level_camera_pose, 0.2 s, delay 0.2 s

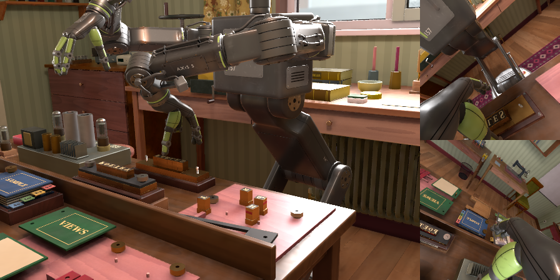R -314 86 1076, 0 100 0, -74 0 -67, 96, tips 15 -12 123, 21 106 124, 4 106 125, -13 107 122, -28 104 102. L -80 281 1031, 0 100 0, -62 0 -79, 96, tips 15 12 123, 23 -106 124, 6 -105 126, -10 -40 66, -22 -39 59. Base. Camera 375, -1 25 97, 100 3 0
R421521519500600500426500433096t500500500i500500500m500500500r500500500l500500500 L480570508500600500438500421096t500500500i500500500m500500500r500500500l500500500 B500500500

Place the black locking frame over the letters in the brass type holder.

L480570507500600500441500419096t500491500i500505501m500505500
